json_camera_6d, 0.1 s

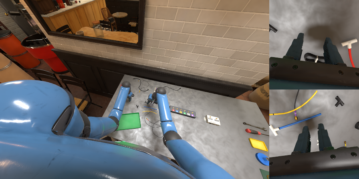R 142 132 857, -24 52 82, -91 -41 -1, 22. L -71 98 926, -1 60 80, -84 -44 32, 48. Base. Camera 855, 0 -60 -80
{"right": {"position": [0.142, 0.132, 0.857], "rotation": [-0.329, 0.754, -0.568, -0.914, -0.406, -0.011], "gripper": 0.022}, "left": {"position": [-0.071, 0.098, 0.926], "rotation": [-0.546, 0.671, -0.502, -0.838, -0.441, 0.322], "gripper": 0.048}, "base": [0.000, 0.000, 0.000]}

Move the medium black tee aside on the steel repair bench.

{"right": {"position": [0.144, 0.132, 0.858], "rotation": [-0.328, 0.754, -0.569, -0.914, -0.405, -0.009], "gripper": 0.022}, "left": {"position": [-0.024, 0.124, 0.906], "rotation": [-0.789, 0.492, -0.368, -0.614, -0.636, 0.467], "gripper": 0.048}, "base": [0.000, 0.000, 0.000]}
